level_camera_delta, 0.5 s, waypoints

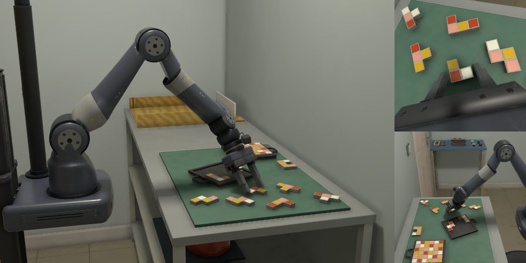R 173 555 1361, 43 82 -38, -67 0 -74, 61. Base. Camera 588, 0 27 96, 100 1 0

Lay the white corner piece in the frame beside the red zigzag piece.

R500500500500500500448 B500500500
